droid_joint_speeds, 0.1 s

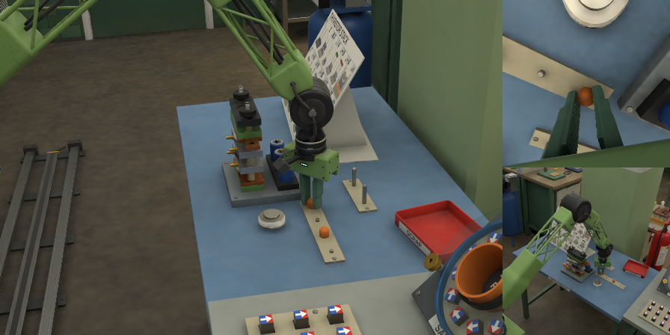R joints 8 49 99 0 32 130, 886 -120 7, 0 0 -100, -67 75 0, 18. Torso joints 610. Base. Camera 592 -1401 793, 11 88 -46, 99 -16 -5

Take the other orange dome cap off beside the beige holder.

[0.01, 0.01, -0.02, 0.14, 0.06, -0.13, 0.56, -0.001, 0.000, 0.000, 0.00]
